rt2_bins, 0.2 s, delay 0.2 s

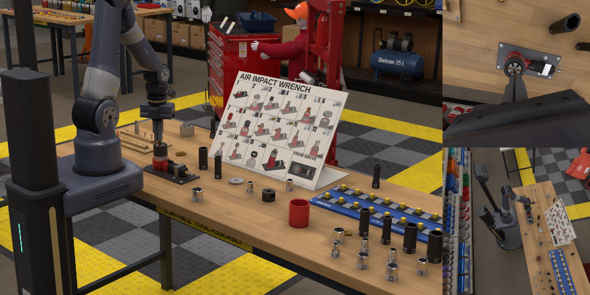R 344 44 129, 0 0 -100, 49 -87 0, 2. Base. Camera -1069 -1582 833, 69 65 -33, 69 -73 0

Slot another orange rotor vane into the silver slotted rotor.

0 128 128 124 128 128 128 254 128 128 128
